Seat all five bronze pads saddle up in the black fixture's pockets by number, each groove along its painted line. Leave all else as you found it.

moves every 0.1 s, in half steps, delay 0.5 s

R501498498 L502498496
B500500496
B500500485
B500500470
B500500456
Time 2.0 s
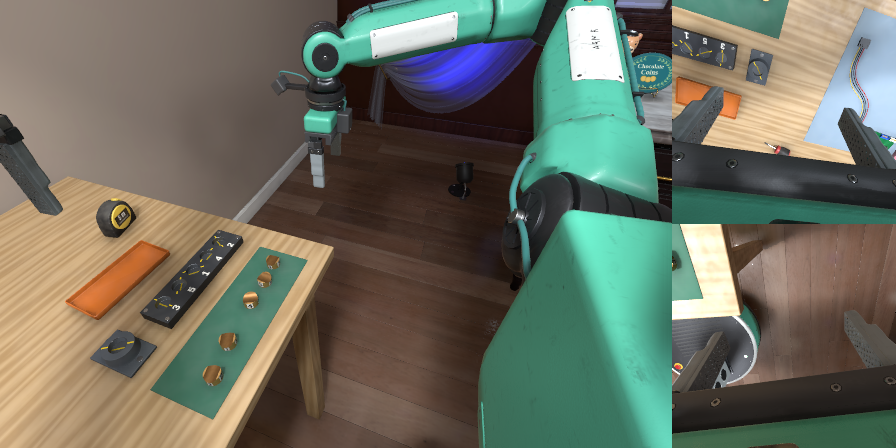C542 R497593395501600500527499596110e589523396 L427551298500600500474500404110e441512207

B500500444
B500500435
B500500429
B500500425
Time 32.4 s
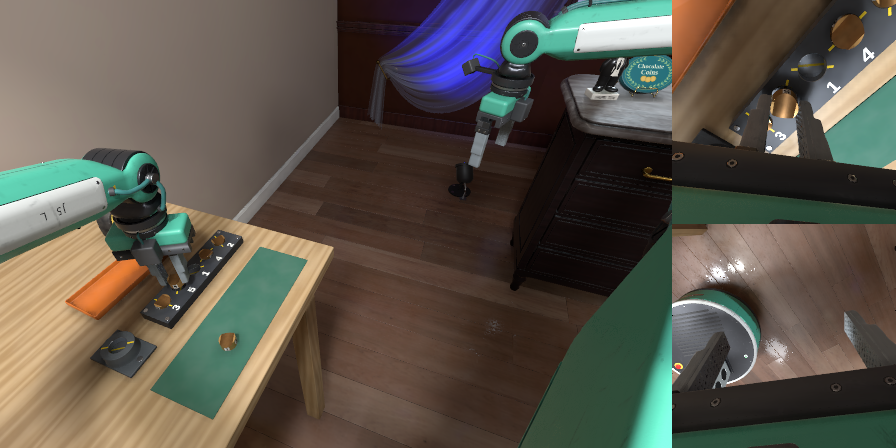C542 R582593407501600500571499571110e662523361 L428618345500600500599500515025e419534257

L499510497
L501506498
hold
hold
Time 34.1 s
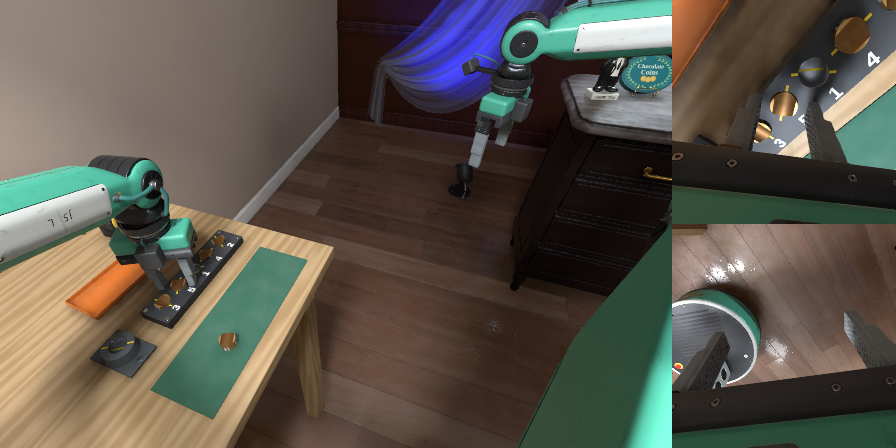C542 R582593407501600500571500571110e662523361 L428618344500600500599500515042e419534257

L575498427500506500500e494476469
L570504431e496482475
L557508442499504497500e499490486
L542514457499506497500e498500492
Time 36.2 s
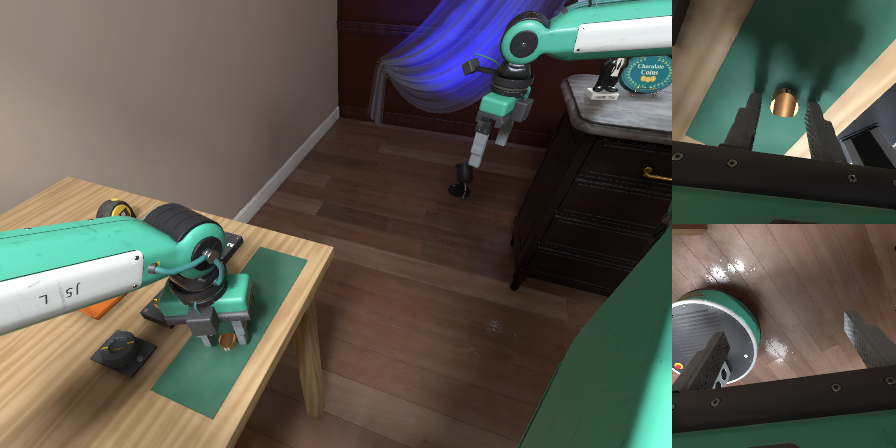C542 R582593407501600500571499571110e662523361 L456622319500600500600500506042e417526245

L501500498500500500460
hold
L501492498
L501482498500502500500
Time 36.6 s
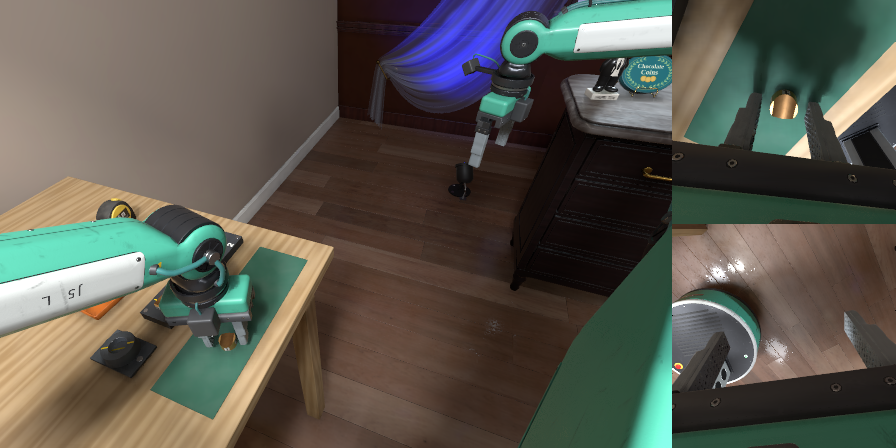C542 R582593407501600500571500571110e662523361 L456622319500600500600500506040e417526245

L496470503500514500500
L489464512500530500500
L476466530500544500500
L467474548500552500500
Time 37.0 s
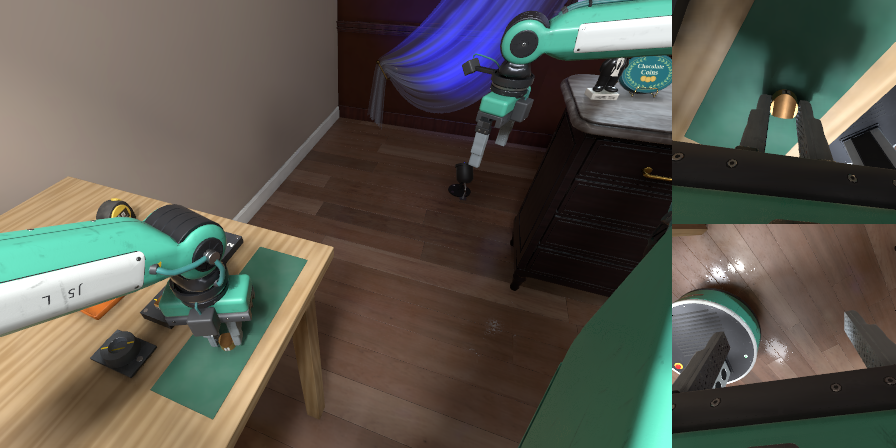C542 R582593407501600500571499571110e662523362 L456622319500600500600500506025e417526246

L457484561500554500500e505518528
L451490571503556499500e508526539
L447494576503556499500e511528543
L447498576502558501500e513538551
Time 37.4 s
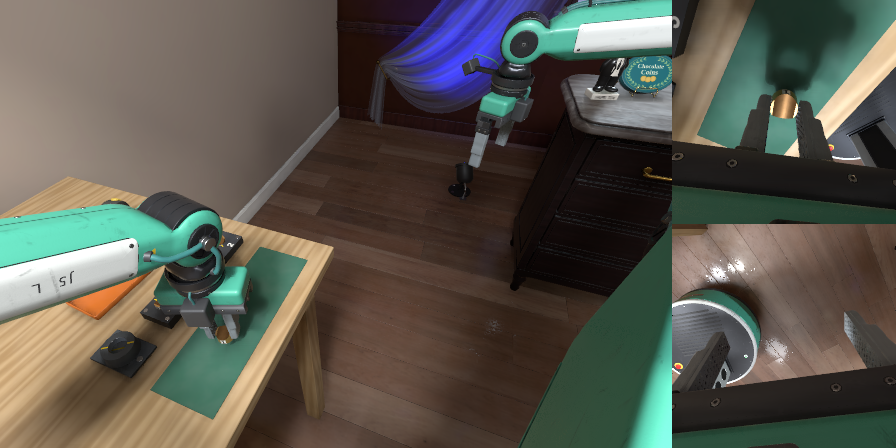C542 R582593407501600500571500571110e662523361 L454616321500600500600500491024e417525245

L449498572502558501500e515540552
L453502565502556501500e517536548
L461504554502554501500
L472508539502550501500
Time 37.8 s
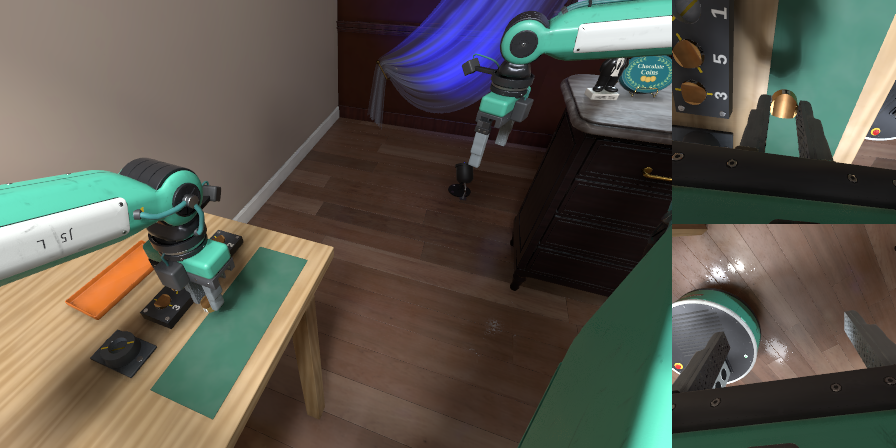C542 R582593407501600500571499571110e662523361 L445613335500600500588499453024e418530252

L483510523502538501500
L492510510501524503500
L496506503
L499502497500504500500
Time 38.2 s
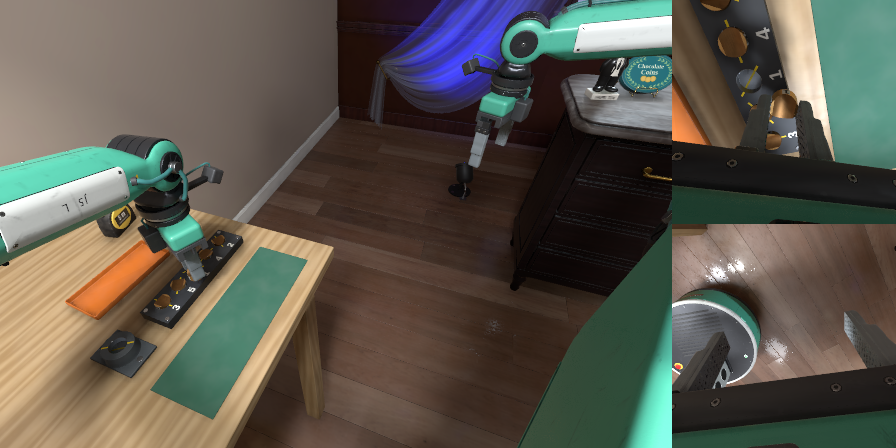C542 R582593407501600500571499571110e662523361 L434614349501600500562499421024e421537261

hold
hold
hold
L501502498
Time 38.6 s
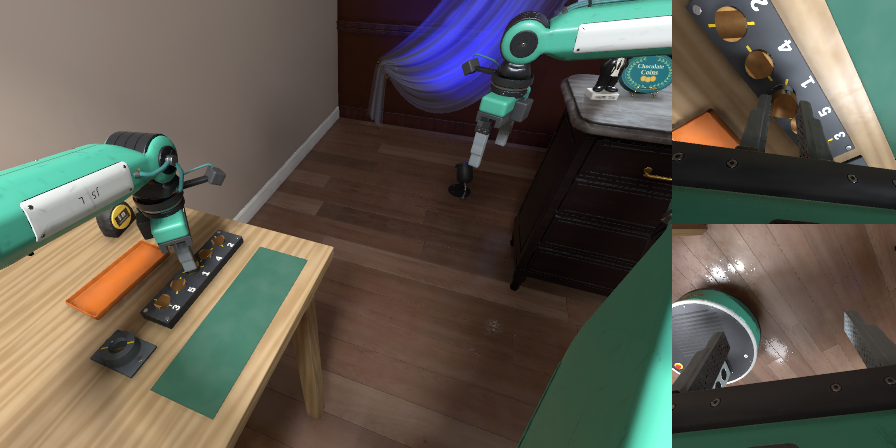C542 R582593407501600500571499571110e662523361 L431616354499600500541500409024e422540264

L501506498
L502506496
L500504496
L499506497
L499506497
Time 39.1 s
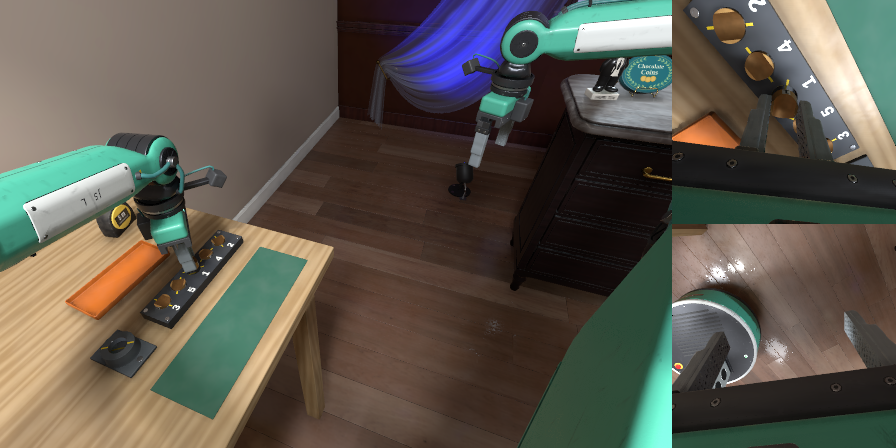C542 R582593407501600500571499571110e662523361 L431617354500600500540500408024e422540264

L501506498
L499506497
L499508497
L499506497
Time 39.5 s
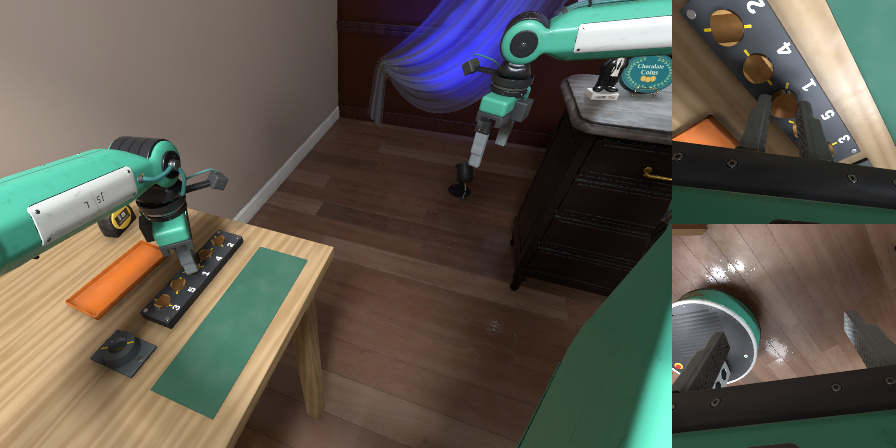C542 R582593407501600500571500571110e662523361 L431618354500600500540500408024e422541264

hold
hold
L501500498500500500517
hold
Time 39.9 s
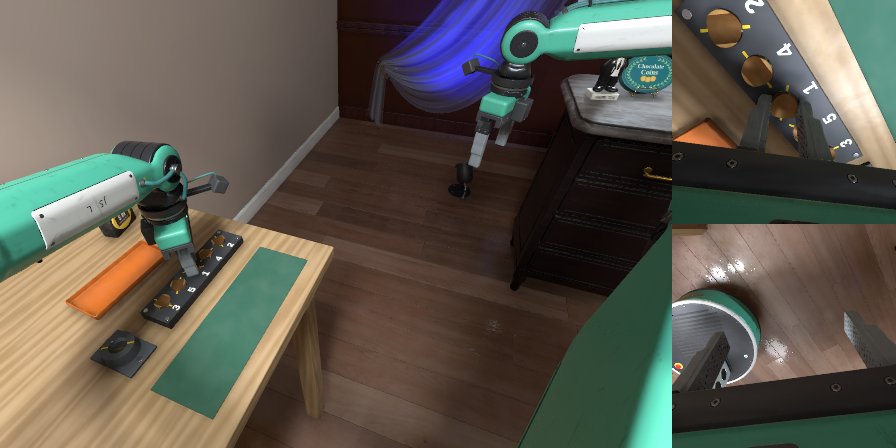C542 R582593407501600500571500571110e662523361 L431620354500600500540500408024e422542264

hold
L499498497
L499496497
L499486497
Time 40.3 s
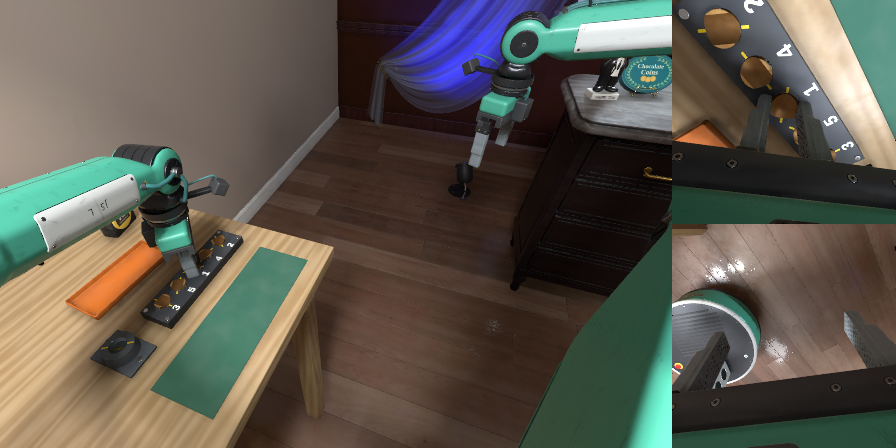C542 R582593407501600500571500571110e662523361 L431621354500600500540500408029e422543264

L502472496
L506450494
L511430488
L522416476
L535412465e499444472
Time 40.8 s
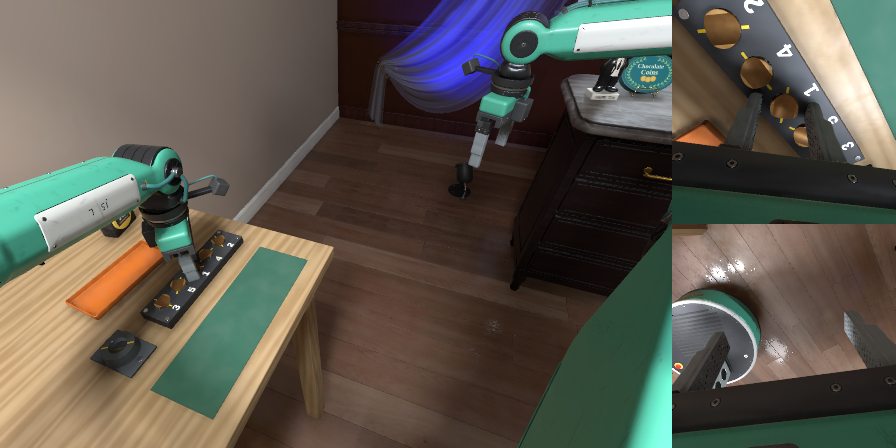C542 R582593407501600500571500571110e662523361 L431619354500600500540500408041e422542264

L546422457e500444470
L551436453
L543456460
L530474471
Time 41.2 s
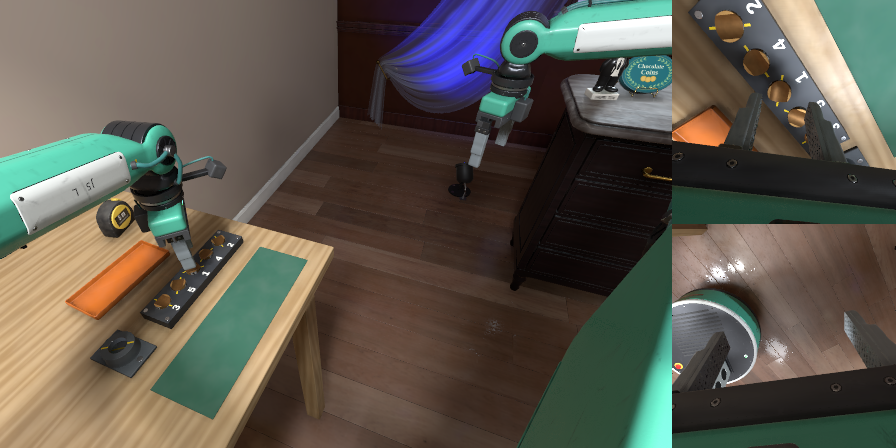C542 R582593407501600500571500571110e662523361 L434607352500600500540500408041e422535261

L516490484
hold
hold
hold
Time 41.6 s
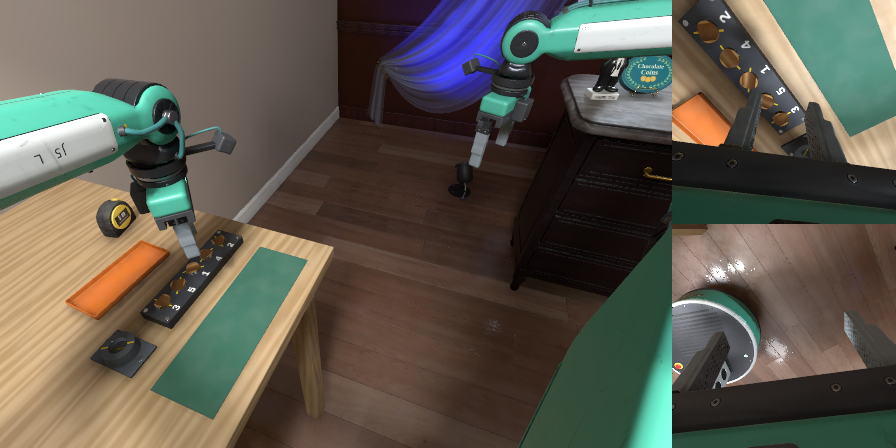C542 R582593407501600500571500571110e662523361 L444593343500600500540500408041e421525254

hold
hold
hold
hold
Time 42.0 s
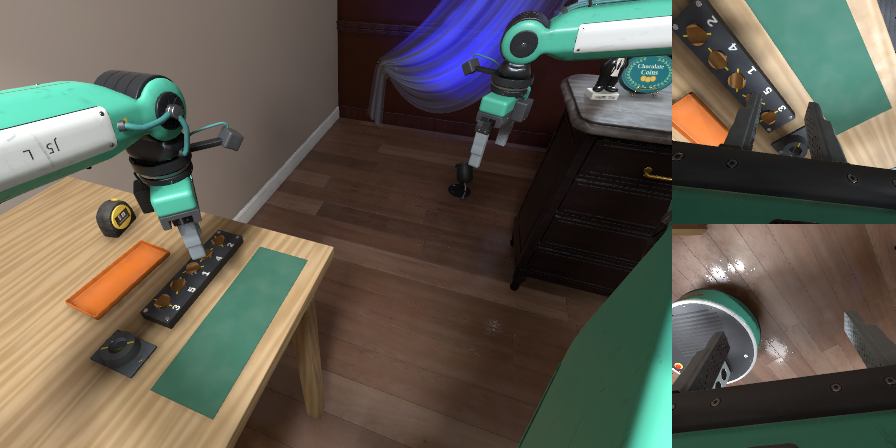C542 R582593407501600500571500571110e662523361 L445592342500600500540500408041e421524253

hold
hold
hold
hold
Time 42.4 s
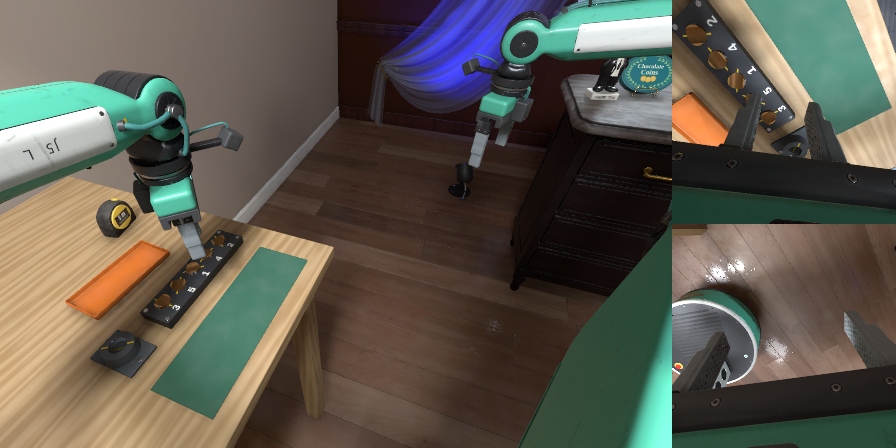C542 R582593407501600500571500571110e662523361 L445592342500600500540500408041e421524253

hold
hold
hold
hold
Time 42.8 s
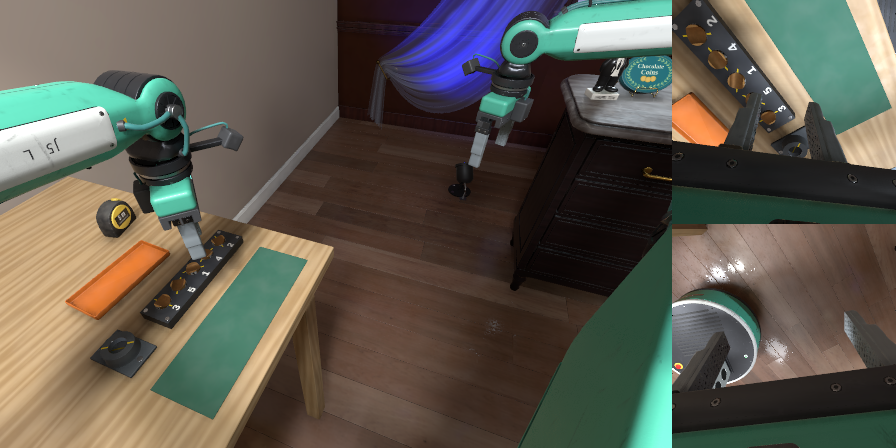C542 R582593407501600500571500571110e662523361 L445592342500600500540500408041e421524253

done
